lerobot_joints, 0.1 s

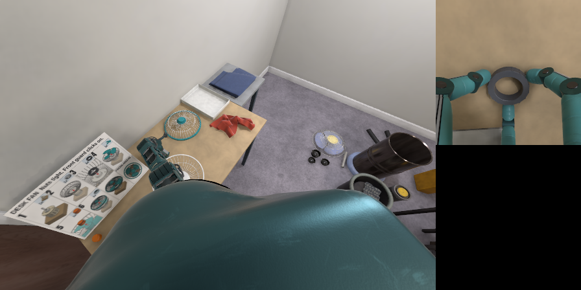R joints -14 36 36 -21 -35 -149, 604 108 16, 0 0 -100, -100 7 0, 55, tips 0 -35 152, 31 18 153, -31 18 153. Torso joints 783. Base. Camera 89 -29 860, 44 -21 -87, -44 -90 0
{"j1.pos": -14.0, "j2.pos": 36.0, "j3.pos": 35.9, "j4.pos": -20.5, "j5.pos": -34.8, "j6.pos": -148.6, "grip.pos": 37, "thumb_x.pos": 0.0, "thumb_y.pos": -35.3, "thumb_z.pos": 152.3, "index_x.pos": 31.0, "index_y.pos": 17.9, "index_z.pos": 152.8, "middle_x.pos": -31.2, "middle_y.pos": 18.0, "middle_z.pos": 152.7, "t1.pos": 783.0, "forward.pos": 0.0, "left.pos": 0.0, "turn_left.pos": 0.0}

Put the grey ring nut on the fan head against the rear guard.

{"j1.pos": -14.0, "j2.pos": 35.9, "j3.pos": 35.9, "j4.pos": -20.6, "j5.pos": -34.7, "j6.pos": -148.6, "grip.pos": 25, "thumb_x.pos": 0.0, "thumb_y.pos": -24.7, "thumb_z.pos": 149.5, "index_x.pos": 16.3, "index_y.pos": 10.0, "index_z.pos": 148.1, "middle_x.pos": -17.1, "middle_y.pos": 10.2, "middle_z.pos": 148.0, "t1.pos": 783.0, "forward.pos": -0.2, "left.pos": 0.0, "turn_left.pos": 0.0}
